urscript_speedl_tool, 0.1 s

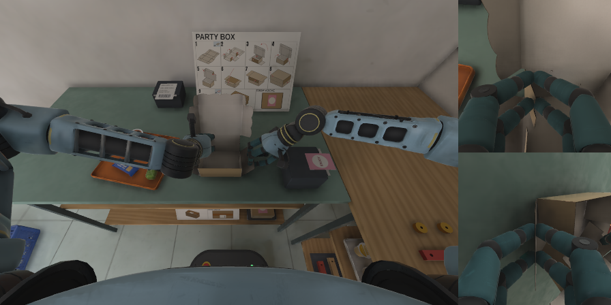R 77 467 306, -59 81 0, -81 -59 0, 0, tips 18 -4 131, 19 6 130, -19 6 130, -19 -4 130. L -85 431 354, 8 66 75, 100 -8 -4, 0, tips 19 5 131, 19 -7 131, -19 -7 131, -19 6 131. Base. Head 0 54. Camera 512, 0 81 58, 100 0 0

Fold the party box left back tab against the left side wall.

speedl(in_tool([0.000, 0.000, 0.000, 0.00, 0.00, 0.00]), a=5) # right
rq_move(255) # right
set_thumb([0.000, 0.000, 0.000]) # right
set_index([0.000, 0.000, 0.000]) # right
set_middle([0.000, 0.000, 0.000]) # right
set_ring([0.000, 0.000, 0.000]) # right
speedl(in_tool([-0.062, -0.010, -0.009, 0.00, 0.00, 0.00]), a=5) # left
rq_move(255) # left
set_thumb([0.000, 0.000, 0.000]) # left
set_index([0.000, 0.000, 0.000]) # left
set_middle([0.000, 0.000, 0.000]) # left
set_ring([0.000, 0.000, 0.000]) # left
set_base([0.000, 0.000, 0.00])
set_head([0.00, 0.00])
